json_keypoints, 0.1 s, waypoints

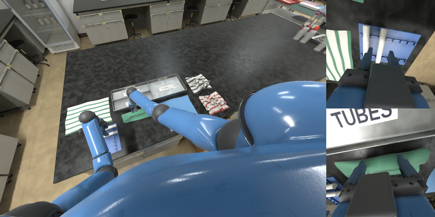R 619 0 816, 0 0 -100, -1 -100 0, 93. L 486 261 873, 0 0 -100, -100 1 0, 46. Base. Head -21 59. Camera 93 -24 1625, 48 -19 -86, -36 -93 0
{"right": {"points": [618.6, -0.1, 936.1, 619.1, 56.1, 816.0, 618.2, -56.7, 816.2]}, "left": {"points": [486.0, 261.3, 992.7, 453.1, 261.8, 872.7, 518.9, 260.9, 872.8]}, "base": [0.0, 0.0, 0.000], "head": [-0.372, 1.030]}

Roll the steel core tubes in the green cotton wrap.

{"right": {"points": [613.1, 0.3, 933.7, 613.2, 56.2, 813.5, 612.8, -56.6, 814.0]}, "left": {"points": [487.1, 260.6, 992.6, 454.5, 261.0, 872.5, 520.3, 260.1, 872.7]}, "base": [-0.7, 0.7, 0.000]}
